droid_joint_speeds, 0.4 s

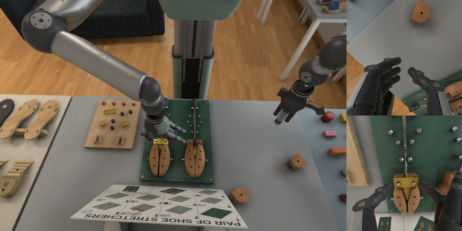R joints 82 30 -115 106 -64 -15 72, 434 -136 57, 0 0 -100, -3 100 0, 60, tips 0 -39 145, 23 102 130, 0 38 147, -23 102 130. L joints 99 67 -123 127 -68 -12 -73, 373 326 137, 0 0 -100, 77 -63 0, 15, tips 0 17 145, 23 -16 147, 0 -15 147, -23 -15 147. Torso joints 902. Base. Camera 814 -42 775, -57 -5 -82, -5 100 -2

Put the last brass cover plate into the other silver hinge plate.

[0.24, 0.64, -0.31, 0.59, 0.13, -0.15, -1.42, 0.69, 0.000, 0.011, -0.001, 0.000, -0.003, 0.002, 0.000, -0.016, -0.001, 0.000, -0.003, 0.003, 0.00, 0.00, 0.00, 0.00, 0.00, 0.00, 0.00, 0.88, 0.000, 0.000, 0.000, 0.000, 0.000, 0.000, 0.000, 0.000, 0.000, 0.000, 0.000, 0.000, 0.001, 0.000, 0.000, 0.000]
